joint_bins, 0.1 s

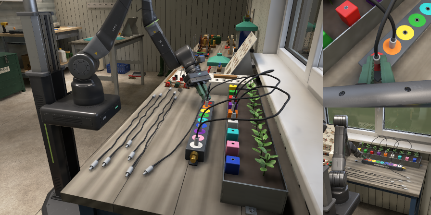R joints -18 45 105 -83 39 134, 618 26 910, 51 -49 -71, -69 -72 0, 11. Torso joints 452. Base. Camera 678 -957 1278, -23 89 -39, 97 25 -1

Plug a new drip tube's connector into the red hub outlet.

128 128 128 127 128 129 48 128 128 128 128
